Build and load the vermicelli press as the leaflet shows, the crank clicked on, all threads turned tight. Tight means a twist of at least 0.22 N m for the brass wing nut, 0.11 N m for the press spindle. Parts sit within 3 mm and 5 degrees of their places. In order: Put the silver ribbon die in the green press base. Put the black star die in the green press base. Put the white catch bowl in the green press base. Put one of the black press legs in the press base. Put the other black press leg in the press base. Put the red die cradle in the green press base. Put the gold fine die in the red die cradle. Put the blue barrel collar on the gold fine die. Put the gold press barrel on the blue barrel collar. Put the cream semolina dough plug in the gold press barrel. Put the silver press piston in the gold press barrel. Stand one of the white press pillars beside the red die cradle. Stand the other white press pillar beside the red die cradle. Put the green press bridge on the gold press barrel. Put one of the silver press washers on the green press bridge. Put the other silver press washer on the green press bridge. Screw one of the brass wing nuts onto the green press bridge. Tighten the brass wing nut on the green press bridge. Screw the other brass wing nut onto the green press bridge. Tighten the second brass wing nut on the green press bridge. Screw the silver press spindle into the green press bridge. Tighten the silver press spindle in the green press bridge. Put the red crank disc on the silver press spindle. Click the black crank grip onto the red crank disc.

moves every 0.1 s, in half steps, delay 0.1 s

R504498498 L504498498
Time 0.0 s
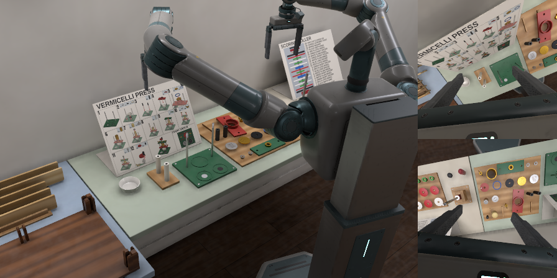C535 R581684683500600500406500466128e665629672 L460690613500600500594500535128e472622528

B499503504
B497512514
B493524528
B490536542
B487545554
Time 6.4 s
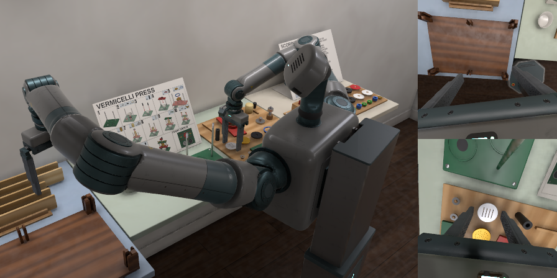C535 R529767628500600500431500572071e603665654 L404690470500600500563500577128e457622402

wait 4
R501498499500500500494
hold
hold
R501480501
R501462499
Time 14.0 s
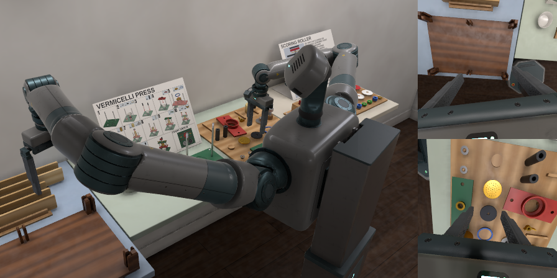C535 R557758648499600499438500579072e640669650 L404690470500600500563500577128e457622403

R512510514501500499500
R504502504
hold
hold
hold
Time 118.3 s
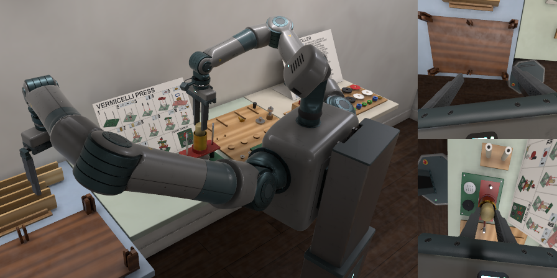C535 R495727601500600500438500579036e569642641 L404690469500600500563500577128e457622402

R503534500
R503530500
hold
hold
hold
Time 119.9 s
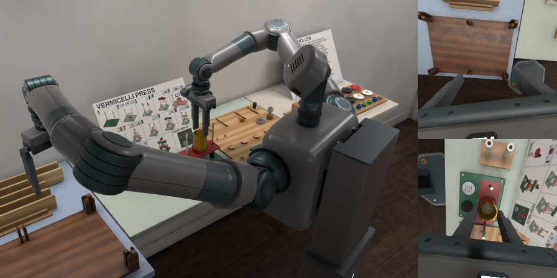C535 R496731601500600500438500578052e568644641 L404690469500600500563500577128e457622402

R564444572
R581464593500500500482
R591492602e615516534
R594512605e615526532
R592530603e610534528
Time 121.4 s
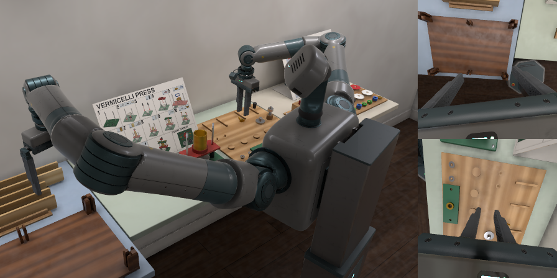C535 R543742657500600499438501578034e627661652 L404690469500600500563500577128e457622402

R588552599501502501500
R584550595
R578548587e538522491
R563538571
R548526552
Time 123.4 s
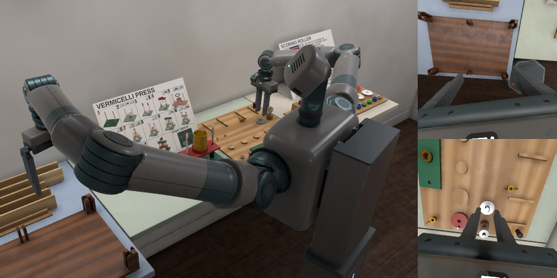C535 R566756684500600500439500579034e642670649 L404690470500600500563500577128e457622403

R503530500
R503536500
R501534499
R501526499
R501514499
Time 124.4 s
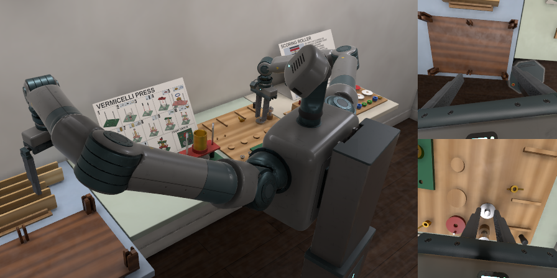C535 R566764684500600500439500579020e641672650 L404690470500600500563500577128e457622403

R501498499
hold
R501498499500500500495
R501498499500500500504
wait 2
R501482499
R500462497
R497438494
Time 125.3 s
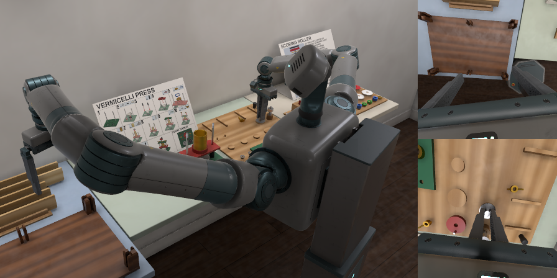C535 R566763684500600500439500579015e641672650 L404690470500600500563500577128e457622403

R491424486
R471422463
R450428439e473468505
R434434418e459464509
R424438406e447460511
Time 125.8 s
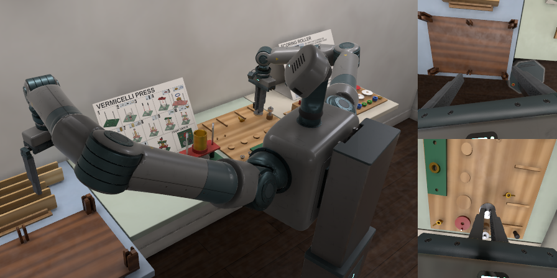C535 R561749678500600500439500579015e641669649 L404689470500600500563500577128e457622403

R420440400
R419440399
R419442399
R417440398e421452506
R419442399
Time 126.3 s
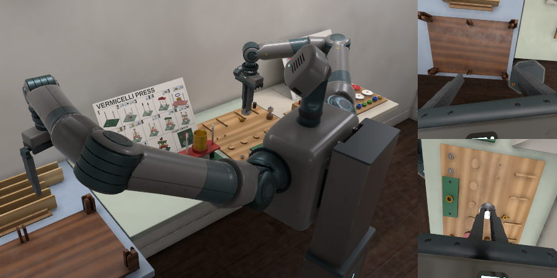C535 R544737658500600500439500579015e630661651 L404690470500600500563500577128e457622403

R417440398
R419442399
R418442400
R419442399e396446486
R418442400e393444481
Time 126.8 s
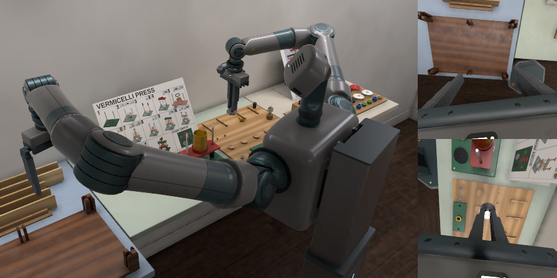C535 R528727639500600500439500579015e612651651 L404690470500600500563500577128e457622403

R417446398e393444475
R416454396
R415472395
R415488395
R420514400e384486464
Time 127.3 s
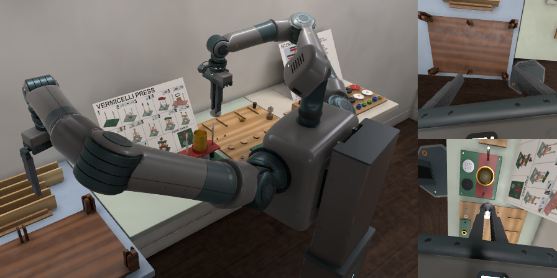C535 R509716616500600500439500579015e590640647 L404690469500600500563500577128e457622402

R429534411
R447542433
R465540455
R483526477
R494512489
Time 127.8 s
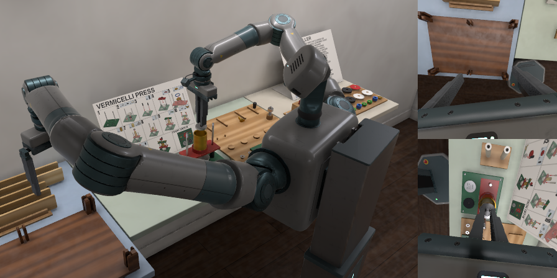C535 R496723601500600500439500579015e571639641 L403690469500600500563500577128e457622402

hold
hold
hold
hold
hold
R506500503
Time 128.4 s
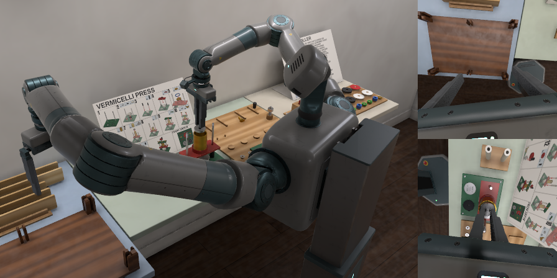C535 R495724600500600500439500579015e569640640 L404690469500600500563500577128e457622402

hold
hold
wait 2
R504506501
R504514501
R504520501
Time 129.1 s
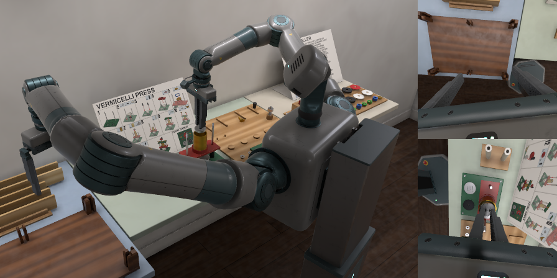C535 R496725600500600500439500579015e569640641 L404690469500600500563500577128e457622402

R503520500
R503520500
R503522500
R503528500
R503530500
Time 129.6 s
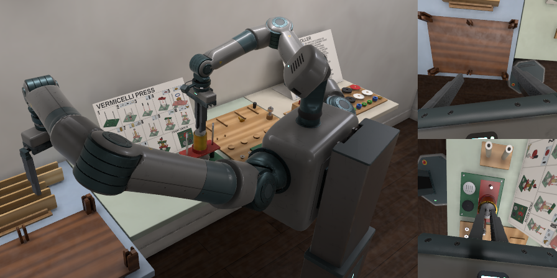C535 R496729601500600500439500579015e569643641 L404690469500600500563500577128e457622402

R503530500
R503524500
R503516500
hold
R503502500
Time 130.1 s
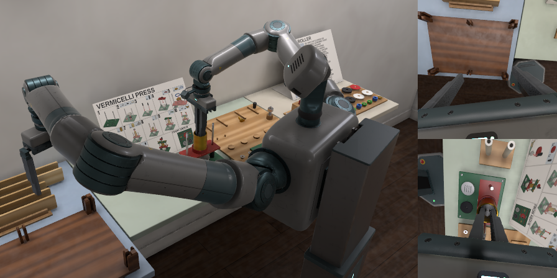C535 R496735601500600500439500579015e567646642 L404690469500600500563500577128e457622402

hold
hold
R503498500500500500510
R503498500500500500504
hold
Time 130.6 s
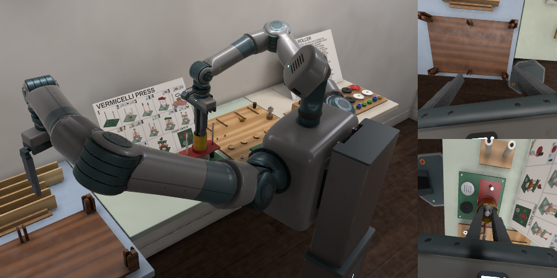C535 R496735601500600500439500579022e567646642 L404690469500600500563500577128e457622402

hold
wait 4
R503484500
R501464499e500478492
R491440489
R476424473
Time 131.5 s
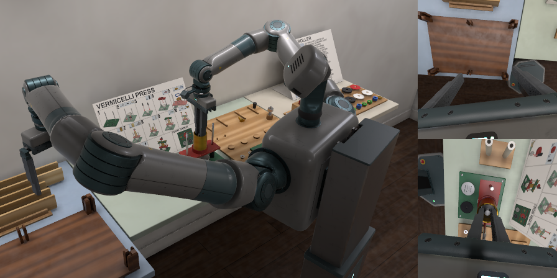C535 R496733600500600500439500579019e568645642 L404690469500600500563500577128e457622402

R452430448
R430450428501500499520
R417484413e394488435
R412516409e386506432
R418550415e392526437
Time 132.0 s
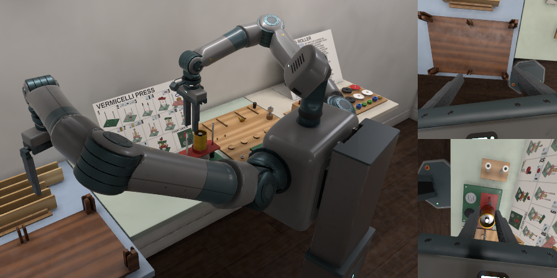C535 R485722590501600500439500579039e557638633 L404690469500600500563500577128e457622402

R427572423e401542442
R436584431e411552449
R443582440e421554453
R455570451e439546460
R466552463
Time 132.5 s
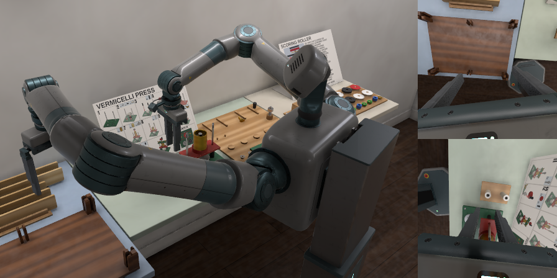C535 R470735574501600500439501579039e536645621 L404690469500600500563500577128e457622402

R482530478
hold
hold
R503498500
hold
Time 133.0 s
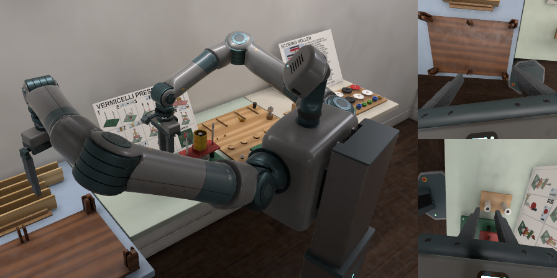C535 R465742569501600500439500579039e531650617 L404690469500600500563500577128e457622402

hold
R501512499
R500528500
R500548500
R500556500499500501500
R503554500
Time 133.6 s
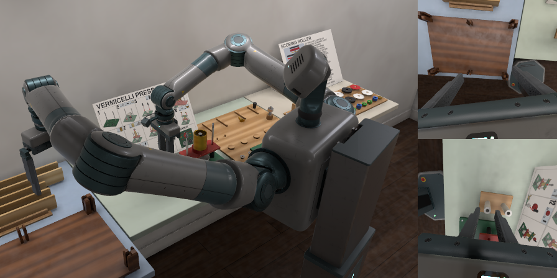C535 R465746569501600500438500579039e530652617 L404690469500600500563500577128e457622402

R503542500
hold
R503510500
hold
R503500500500500500474
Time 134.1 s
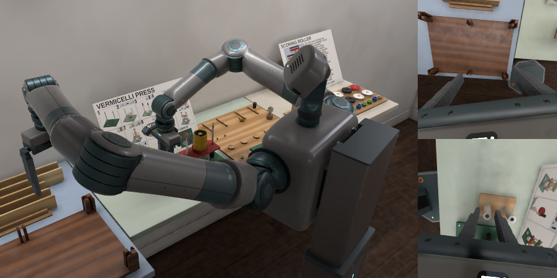C535 R464754569500600500438500579039e529657618 L404690469500600500563500577128e457622402

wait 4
R503498500500500500492
hold
hold
R504482501
R504464501
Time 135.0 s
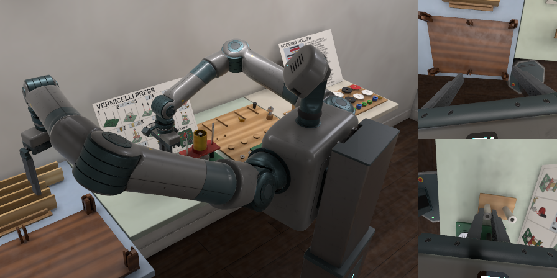C535 R464754569500600500438500579020e528657617 L404690469500600500563500577128e457622402

R506440503
R507422507
R519408518
R528396531
R540388542e556434527
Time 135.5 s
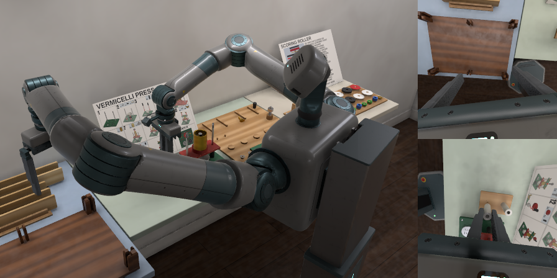C535 R465743570500600500438500579020e532651619 L404690469500600500563500577128e457622402

R545384549
R549382553
R551384554
R552396556
R555414558
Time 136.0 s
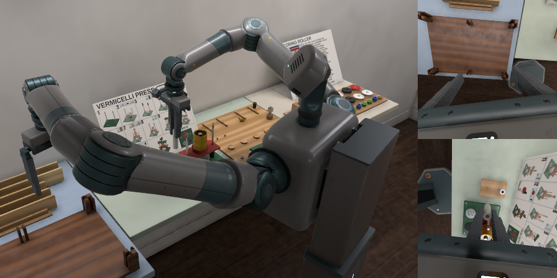C535 R474720580500600500439500579019e545637625 L404690469500600500563500577128e457622402

R551446554
R542474546
R528492528
hold
hold
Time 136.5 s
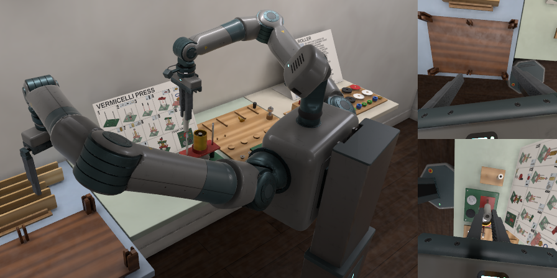C535 R483709590500600500439500579020e557633631 L404690469500600500563500577128e457622402

hold
hold
hold
R503508503e499500499
R503516503
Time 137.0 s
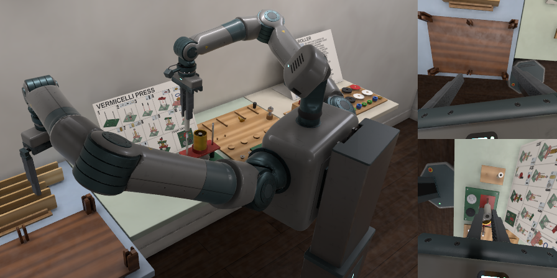C535 R483709590500600500439500579019e557633631 L404690469500600500563500577128e457622402

R503520500
R503520500
R503522500
R503528500
R503532500
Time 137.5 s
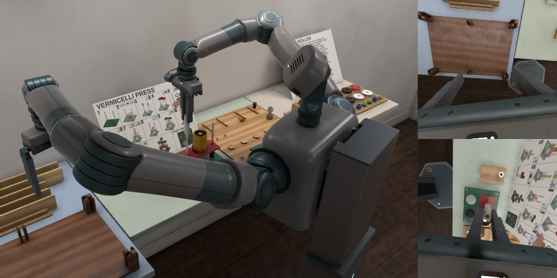C535 R483713591501600500439500579019e557634632 L404690469500600500563500577128e457622402

R503538500
R503548500
R503560500
R504572501
R503576500
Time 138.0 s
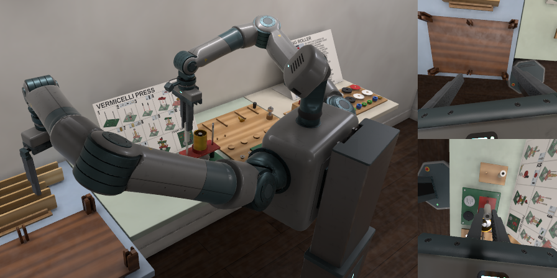C535 R483723591501600500439501579019e555639633 L404690469500600500563500577128e457622402

R504574501
R503566500e486530503
R503550500e487524502
R503534500
R503518500
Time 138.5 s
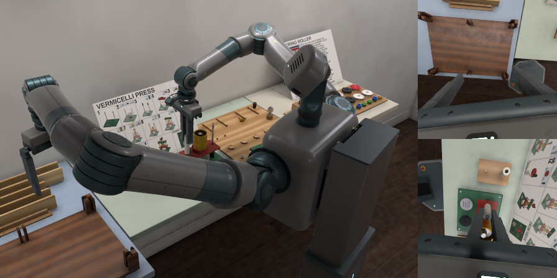C535 R483737591501600500439501579019e553646634 L404690469500600500563500577128e457622402

R503508500
hold
hold
R503498500501500501513
hold
hold
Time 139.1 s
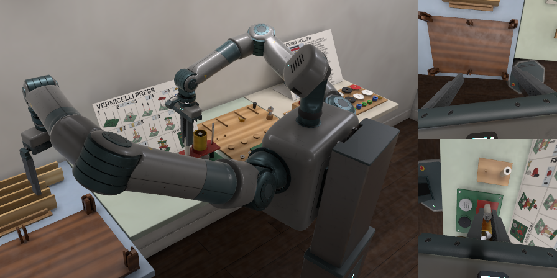C535 R483739591500600500439500579031e552647635 L404690469500600500563500577128e457622402

hold
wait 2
R503484500
R503466500
R503442500
R503424500
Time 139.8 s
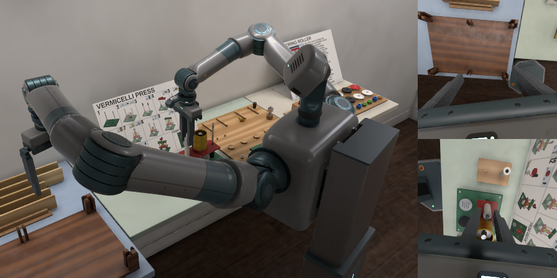C535 R483737591500600501439500579032e552646634 L404690469500600500563500577128e457622402

R496412499
R484416494
R455458484
R427508474e430516458
R411554467e410540450
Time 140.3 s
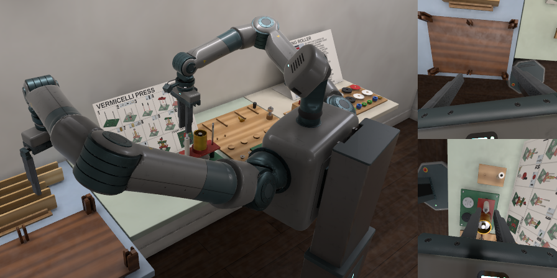C535 R480722590500600501439499579032e553639632 L404690469500600500563500577128e457622402

R406578466500500500506e408554449
R415582468e414560452
R425578472e423562454
R441564479e440552462
R455548484e458538469
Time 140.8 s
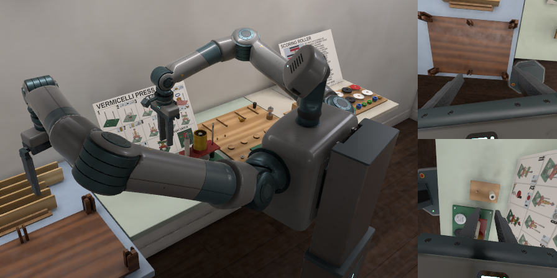C535 R462736583501600500438501579038e535649622 L403690469500600500563500577128e457622402

R474528490
hold
hold
R501498501
hold
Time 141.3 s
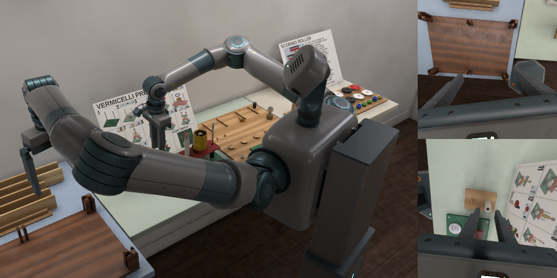C535 R456742581500600500438500579038e530653618 L404690469500600500563500577128e457622402

hold
hold
R501512501
R500528500
R501548499
R501558499
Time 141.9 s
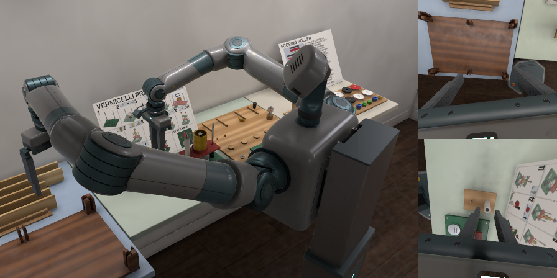C535 R455745581500600500438500579038e530655618 L404690469500600500563500577128e457622402

R503554500
R503542500
R503524500
hold
R503502500
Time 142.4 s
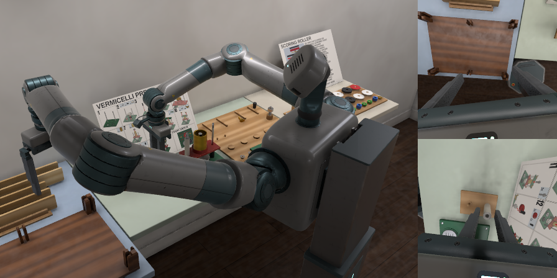C535 R455754581500600500438500579038e528661618 L404690469500600500563500577128e457622402

R503500500499500501475
hold
hold
R504498501500500500500
hold
R503498500500500500492
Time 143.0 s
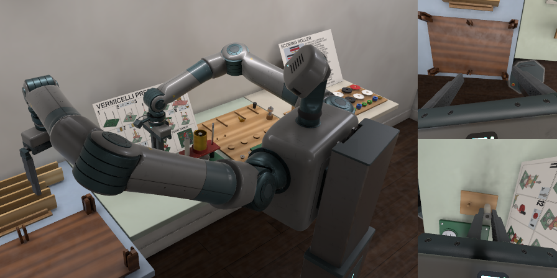C535 R455754581500600500438500579020e528661618 L404690469500600500563500577128e457622402

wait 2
R503484500
R504466501
R506442503
R510424504
R522408512
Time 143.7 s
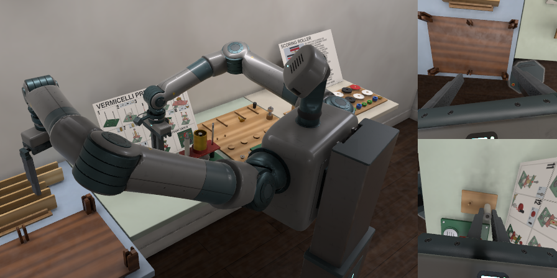C535 R455750581500600500438500579019e529659619 L404690469500600500563500577128e457622402

R539400519
R554392527e552432526
R562388533
R565384535
R568386535
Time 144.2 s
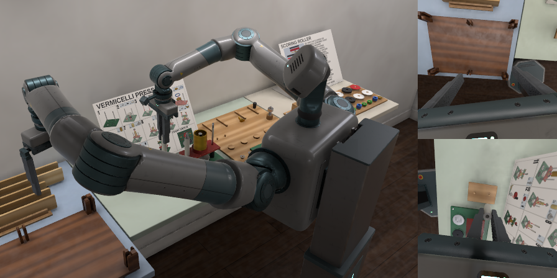C535 R462730585499600500438500579019e538646623 L404690469500600500563500577128e457622402

R573390539
R580402543
R594430551
R607460557e600478548
R618486564
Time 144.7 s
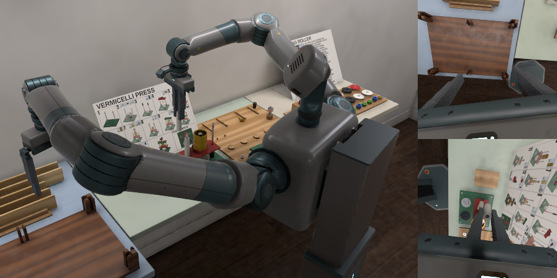C535 R477709593499600500438500579019e555635631 L404690469500600500563500577128e457622402

R619500565
R615504561
R606506556
R587504544
R565502532e559508519
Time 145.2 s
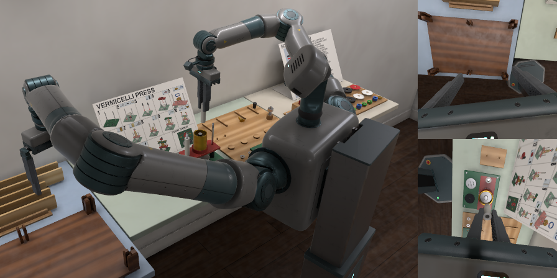C535 R500708606499600500438500579019e578635641 L404690469500600500563500577128e457622402

R539500519
hold
hold
hold
hold
